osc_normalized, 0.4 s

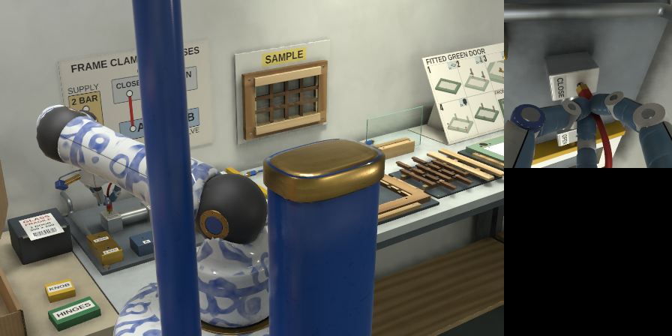R 731 -41 894, 34 -27 -90, 79 -45 43, 2, tips 0 -5 145, 9 5 146, -10 4 146. Base. Camera -719 455 1587, 78 -50 -38, -54 -84 -2

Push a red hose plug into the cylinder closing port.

[0.002, -0.004, 0.000, 0.170, 0.148, 0.026, 1.00, 0.000, 0.000, 0.000, 0.000, 0.000, 0.000, 0.000, 0.000, 0.000, 0.000, 0.000, 0.000]
